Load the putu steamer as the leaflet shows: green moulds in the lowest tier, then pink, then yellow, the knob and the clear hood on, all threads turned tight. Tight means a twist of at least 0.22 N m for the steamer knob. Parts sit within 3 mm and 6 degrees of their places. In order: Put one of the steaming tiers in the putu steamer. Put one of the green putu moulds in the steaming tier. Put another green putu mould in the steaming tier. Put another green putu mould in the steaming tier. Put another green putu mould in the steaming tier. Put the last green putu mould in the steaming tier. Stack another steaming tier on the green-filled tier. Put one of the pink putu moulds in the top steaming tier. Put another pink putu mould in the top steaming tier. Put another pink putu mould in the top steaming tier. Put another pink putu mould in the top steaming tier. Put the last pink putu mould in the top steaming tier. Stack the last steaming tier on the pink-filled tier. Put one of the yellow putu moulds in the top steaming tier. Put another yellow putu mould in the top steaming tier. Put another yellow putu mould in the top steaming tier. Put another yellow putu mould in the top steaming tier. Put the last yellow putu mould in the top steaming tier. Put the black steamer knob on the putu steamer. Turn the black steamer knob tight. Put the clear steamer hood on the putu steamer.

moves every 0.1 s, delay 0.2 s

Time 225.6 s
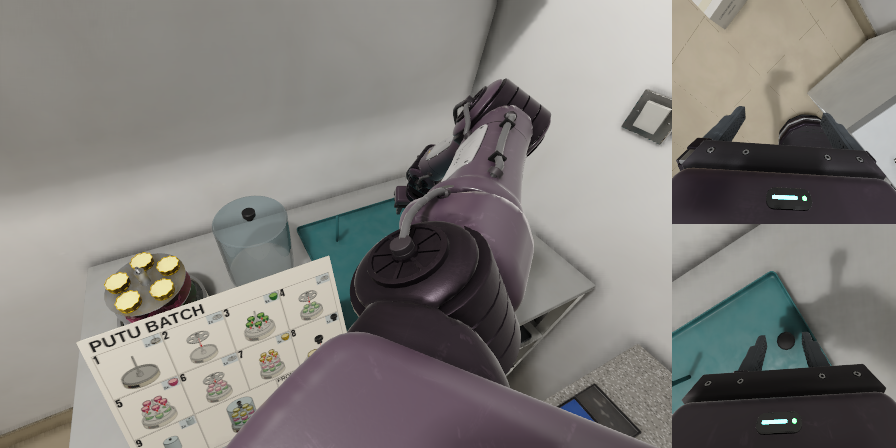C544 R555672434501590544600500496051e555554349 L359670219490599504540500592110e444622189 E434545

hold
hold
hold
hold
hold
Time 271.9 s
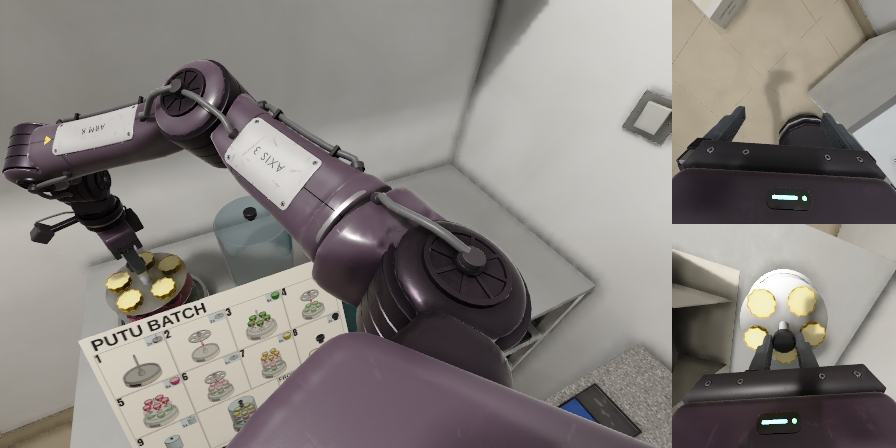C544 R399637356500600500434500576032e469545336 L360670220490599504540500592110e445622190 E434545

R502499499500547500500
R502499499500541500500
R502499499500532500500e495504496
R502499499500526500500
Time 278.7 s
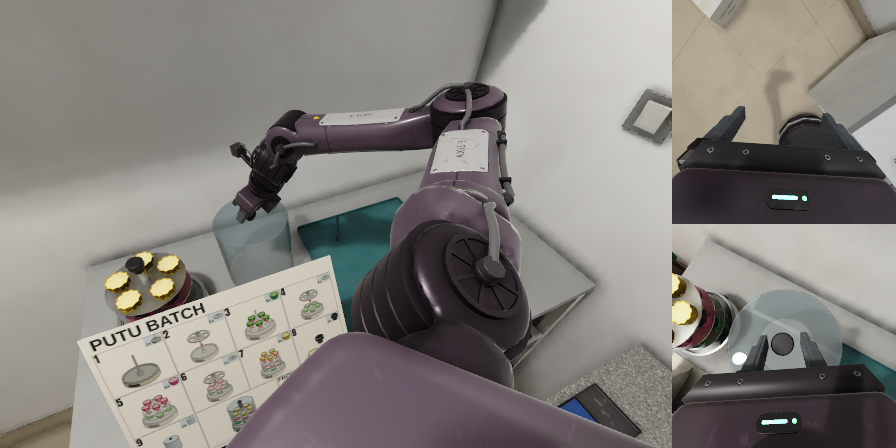C544 R447638398455585528553500585039e546556353 L359670220490599504540500592110e444622189 E434545

R501497499
R501489499
R500477499
R499461498
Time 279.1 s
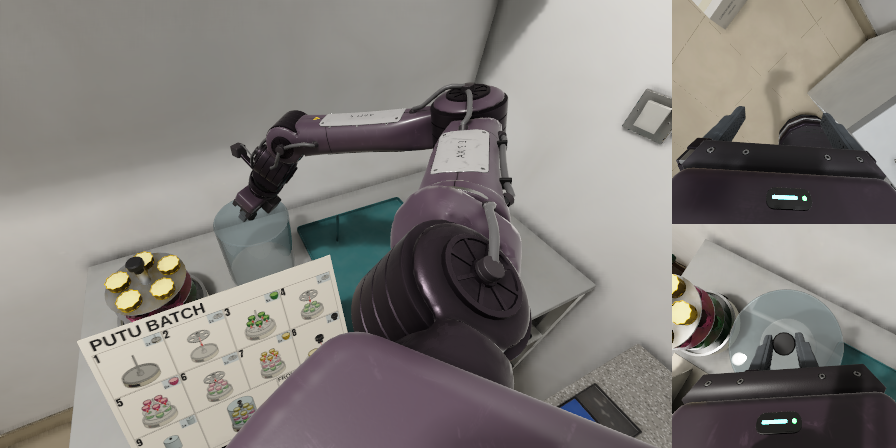C544 R448638397455585528553500585032e547556353 L359669220490599504540500592110e444622189 E434545

R500449497
R500443497
R500443498
R499443497
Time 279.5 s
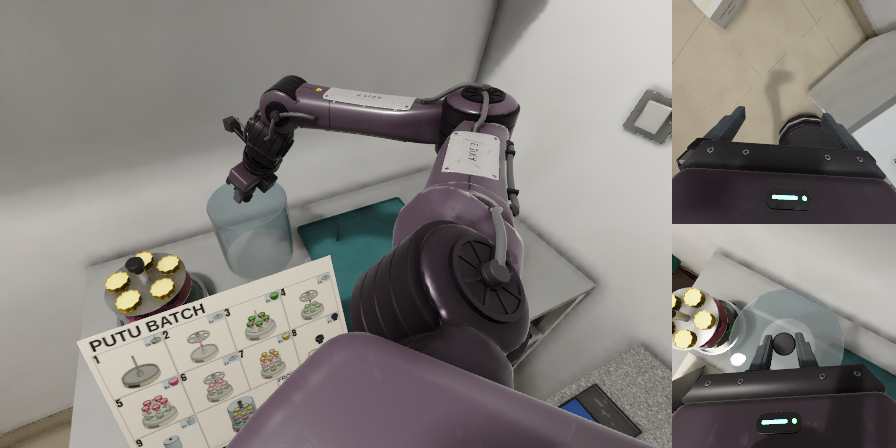C544 R448620397456585528553500585032e549556352 L359669219490599504540500592110e444622189 E434545

R497444496
R492445493
R487447489
R479453482
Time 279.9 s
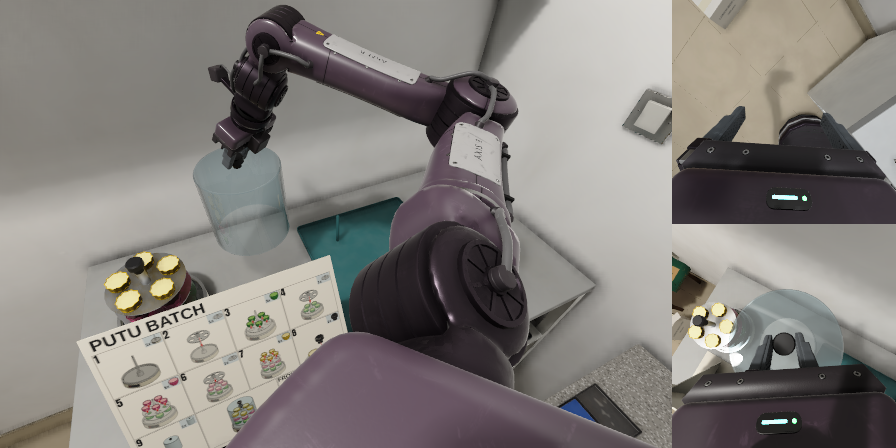C544 R447596396456585528553500585032e547553353 L359669219490599504540500592110e444622189 E434545

R472462475
R465477469
R460491466
R459498465e466481501
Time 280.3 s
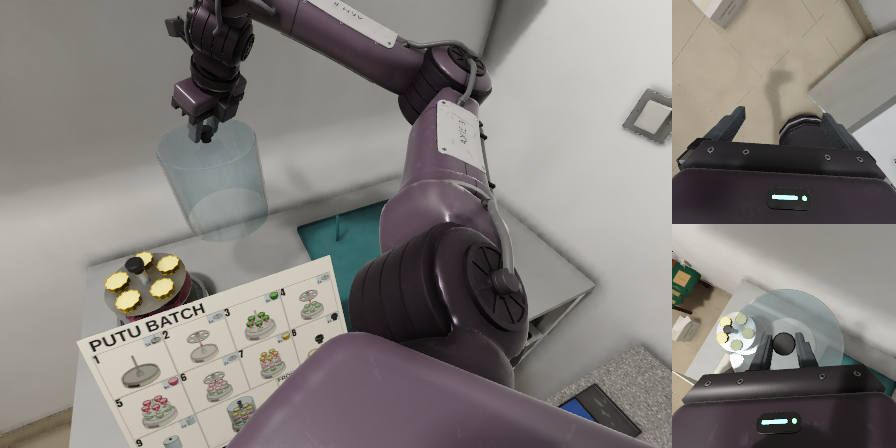C544 R436579388455585528553500584032e536545355 L359669219490599504540500592110e444622189 E434545

R459499465e465478498
R460499465e463477495
R461499465e461480493
R461499466e459484491
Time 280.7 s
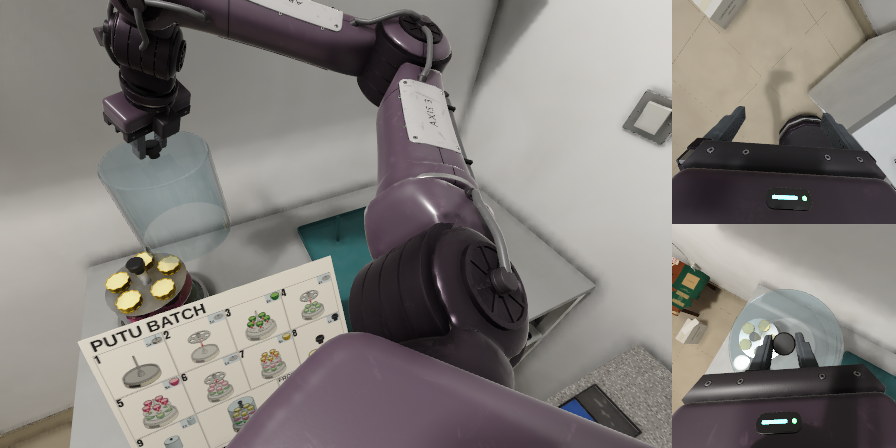C544 R418579373455585528553500585032e522537356 L360670219490599504540500592110e445622189 E434545

R464500468e460488490
R472499475e468493491
R482498483e478496493
R494497492e489498496
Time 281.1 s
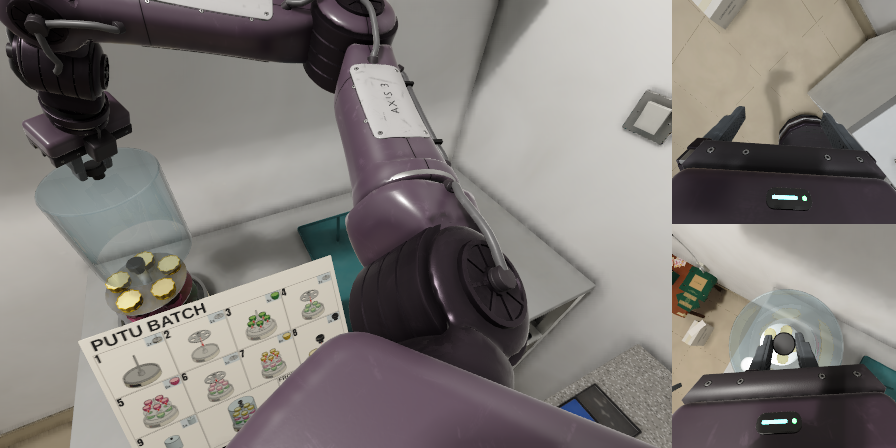C544 R401580360455585528553500585032e506530352 L360670220490599504540500592110e445622190 E434545

R501497497e495498498
hold
hold
hold
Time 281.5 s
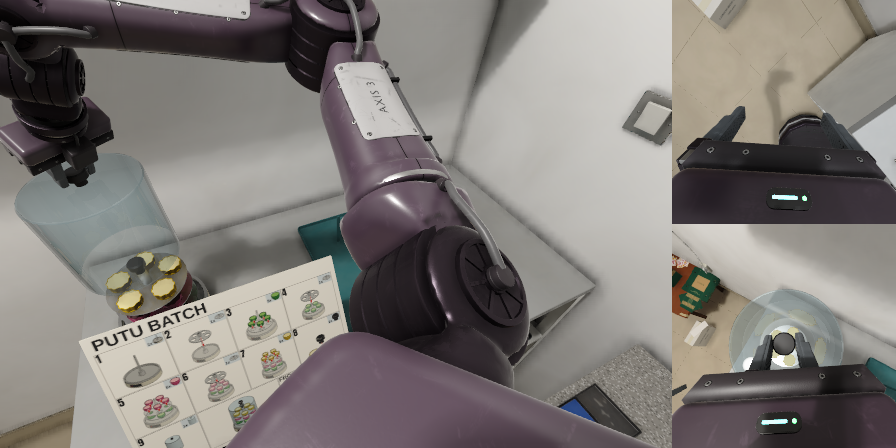C544 R397580357455585529553500585032e501528350 L360670220490599504540500592110e445622189 E434545

hold
hold
R502498497
hold
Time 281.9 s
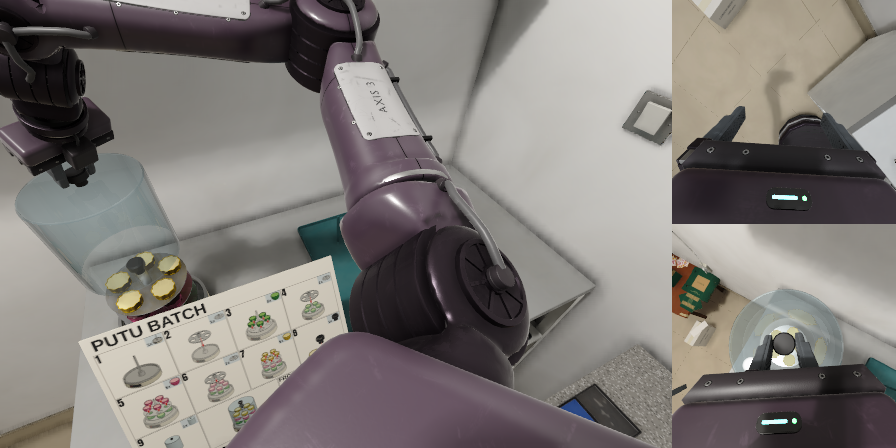C544 R397580357455585528553500585032e501528350 L360670220490599504540500592110e445622189 E434545

hold
hold
R501507499
R501517498
R501528499
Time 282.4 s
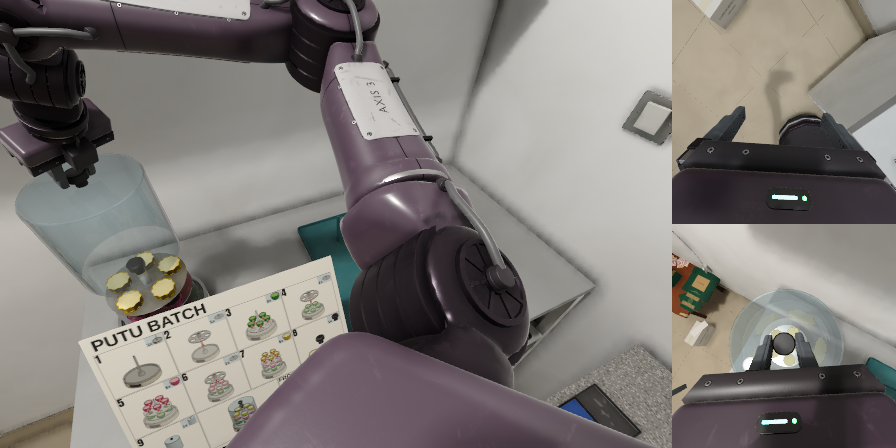C544 R397580357455585528553500585032e501528350 L360670220490599504540500592110e445622189 E434545

R501534499499500500500
R501537498
R501537498
R501537498e495511501
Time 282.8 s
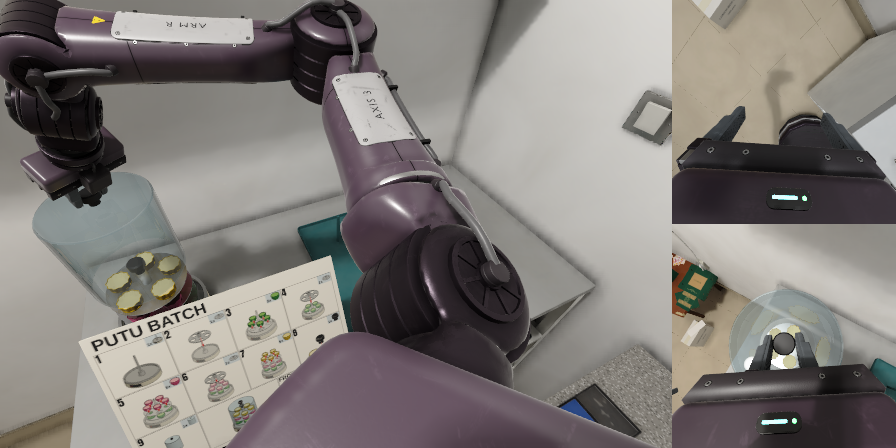C544 R397593357455585528553500585032e501534352 L360670220490599504540500592110e445622189 E434545

R502537498
R501534498
R501532498
R501522499
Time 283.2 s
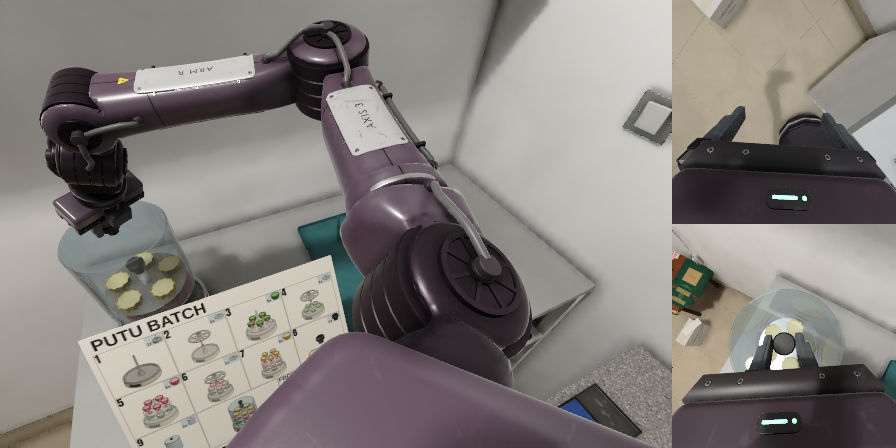C544 R397609357455585528553500585032e500539353 L360670220490599504540500592110e445622189 E434545

R502512498
R501504498
R502502498
R501499498
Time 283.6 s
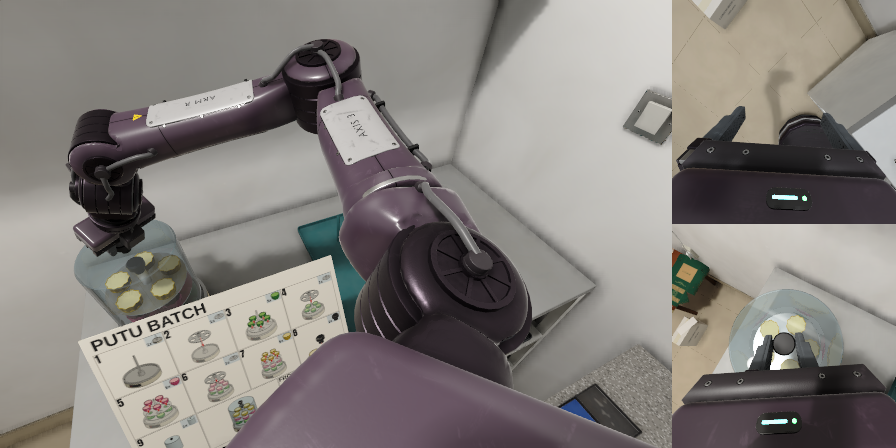C544 R397622357455585528553500585032e499543354 L360670220490599504540500592110e445622189 E434545

hold
hold
hold
hold
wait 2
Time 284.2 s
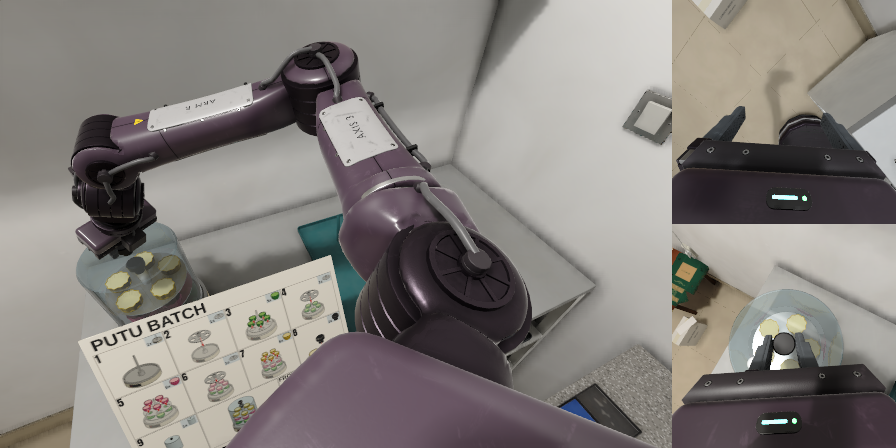C544 R397623357455585528553500585032e499544354 L360670220490599504540500592110e445622190 E434545

R502496498
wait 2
R501498499
hold
R501500498
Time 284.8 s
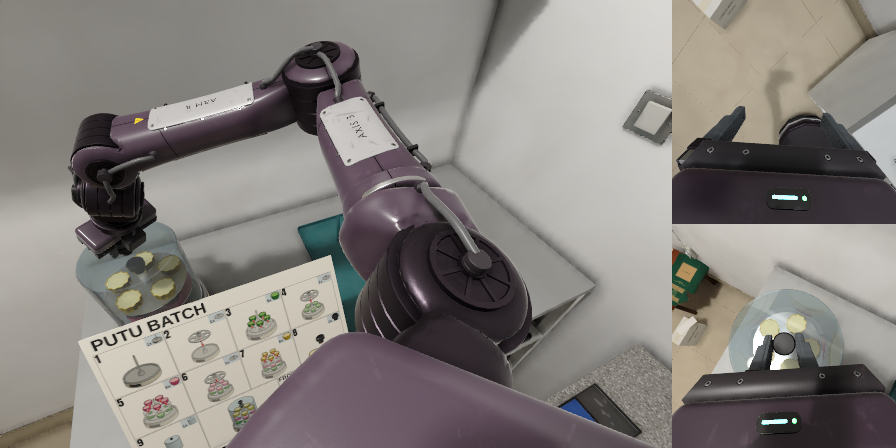C544 R397623357455585528553500585032e499544354 L360670220490599504540500592110e445622190 E434545

R502502498
R502503498
R502503498
R501503498
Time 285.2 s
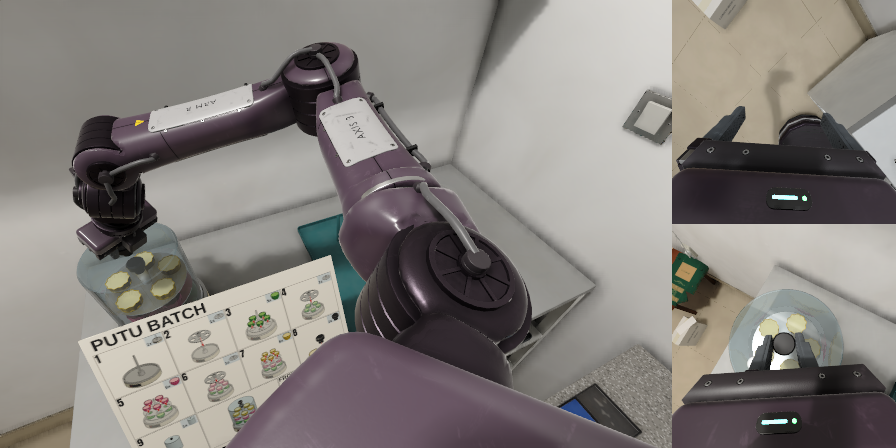C544 R397624357455585528553500585032e499544354 L360670220490599504540500592110e445622190 E434545

R501503498
R501503498
R502503499
R501502499
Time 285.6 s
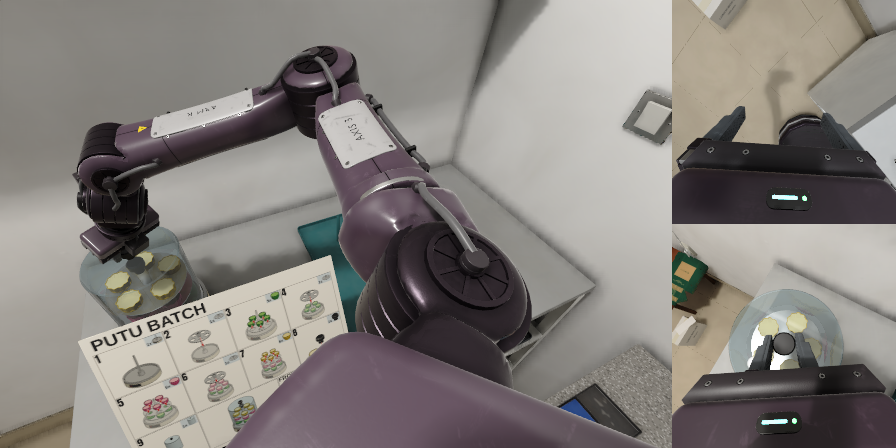C544 R397626357455585528553500585032e498545354 L360670220490599504540500592110e445622189 E434545

R501500499500500500500
hold
hold
R501498499
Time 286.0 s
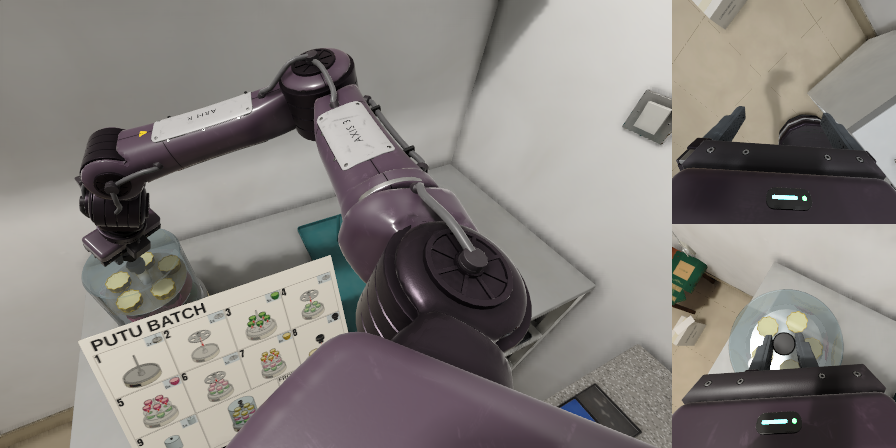C544 R397628357455585528553500585032e498546354 L360670220490599504540500592110e445622190 E434545

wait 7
R501499499500500500539
hold
hold
hold
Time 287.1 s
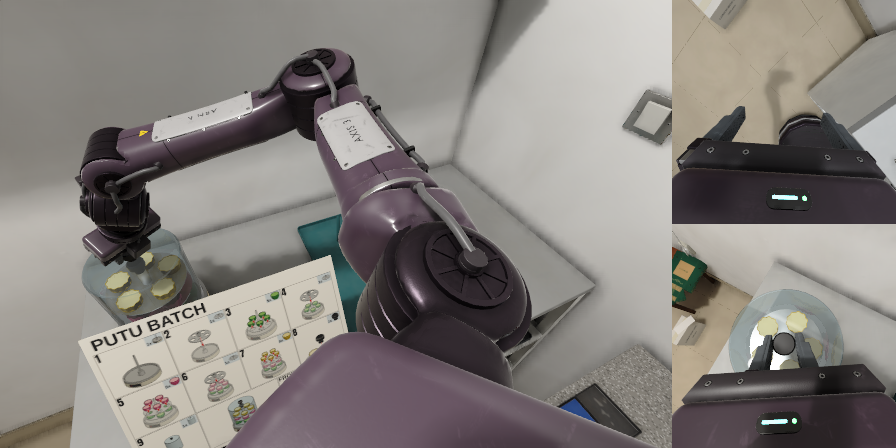C544 R397628357455585528553500585032e498546354 L360670220490599504540500592110e445622190 E434545

hold
hold
R502498498
R505494496
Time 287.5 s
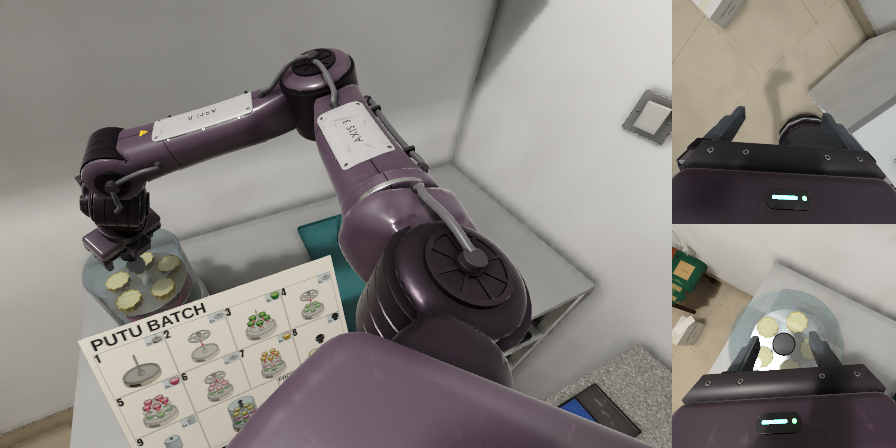C544 R397628357455585528553500585071e498546354 L360670220490599504540500592110e445622190 E434545

R508488494
R515480490
R522474486
R527472483
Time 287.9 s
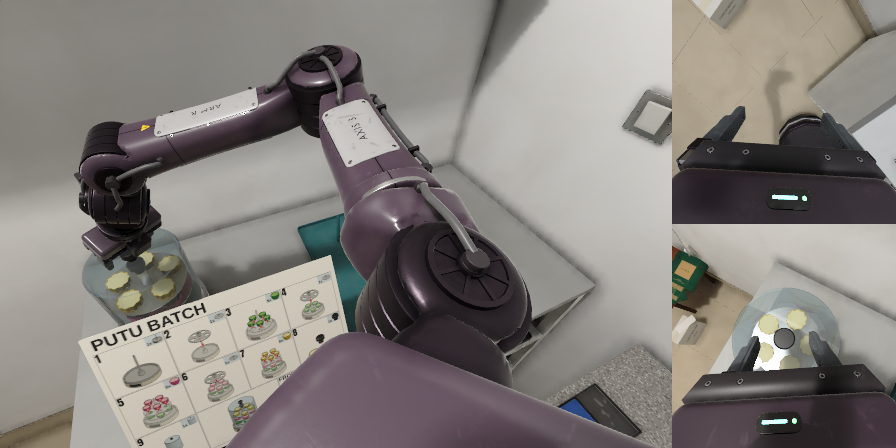C544 R400624355455585528553500585071e500545354 L360670220490599504540500592110e445622190 E434545

R530475481
R531480481
R530485481
R524489485
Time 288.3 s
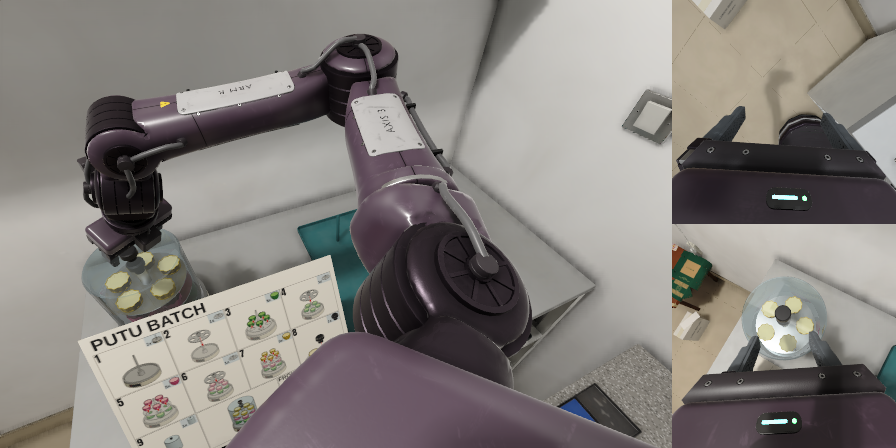C544 R411613348455585528553500585071e509542356 L360670220490599504540500592110e445622190 E434545

R516493490
R508496495
hold
hold
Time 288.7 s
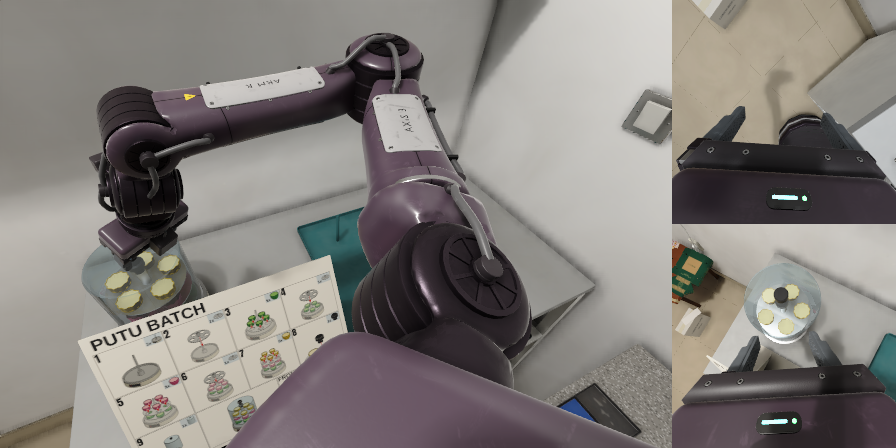C544 R420609343455585528553500585071e516542357 L359670220490599504540500592110e444622190 E434545

R501499498
hold
hold
hold
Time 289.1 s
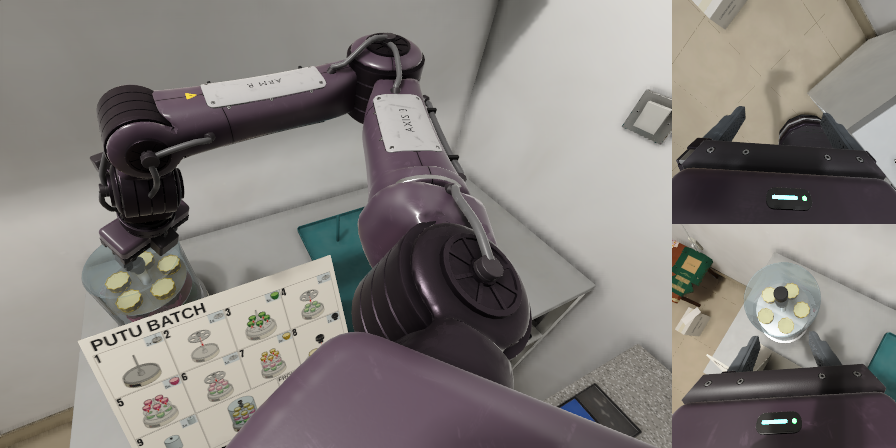C544 R420609343455585528553500585071e517542357 L359670220490599504540500592110e445622190 E434545

hold
hold
hold
hold
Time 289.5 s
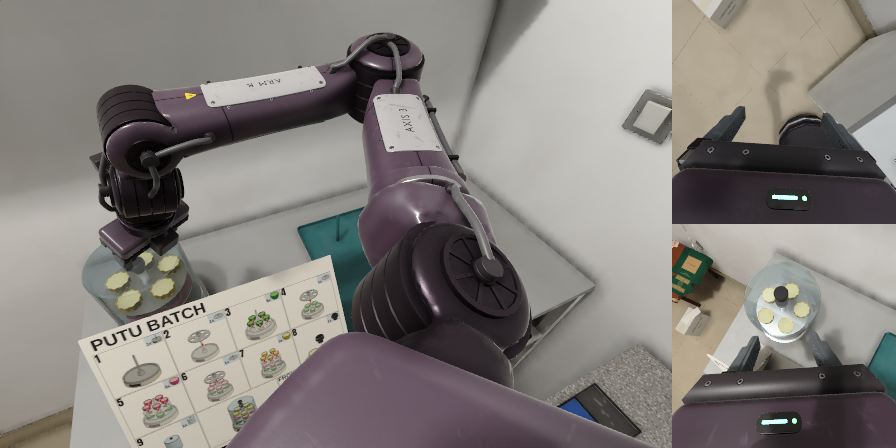C544 R420609343455585528553500585071e517542357 L360670220490599504540500592110e445622190 E434545

hold
hold
hold
hold
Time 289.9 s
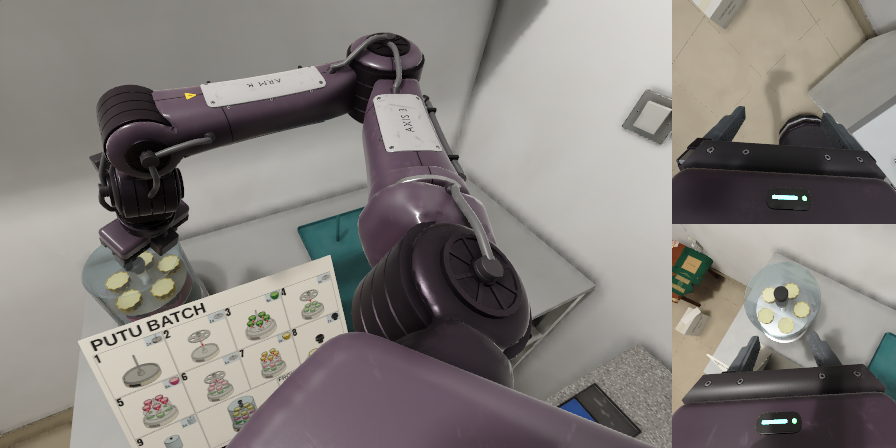C544 R420609343456585528553500585071e517542357 L360670220490599504540500592110e445622190 E434545

done
